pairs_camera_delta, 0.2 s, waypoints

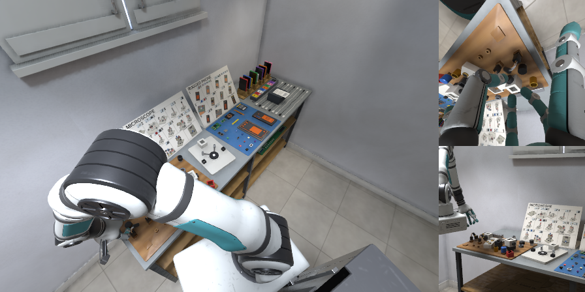R -382 317 727, 5 37 93, -78 -57 27, 33, tips 0 -25 146, 108 -35 133, 15 20 147, -14 20 147, -113 -37 129. Base. Camera 904, 0 -66 -75

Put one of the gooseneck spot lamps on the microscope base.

position x=+0 y=+14 z=+16 rotation rx=-0.1 ry=-0.1 rz=+0.0 grip=-1 thumb thumb_x=+0 thumb_y=+0 thumb_z=+0 index index_x=+4 index_y=-1 index_z=-4 middle middle_x=+0 middle_y=-1 middle_z=-1 ring ring_x=+0 ring_y=+0 ring_z=-1 little little_x=+0 little_y=+0 little_z=+0 | base forward=+0 left=+0 turn_left=+0.0
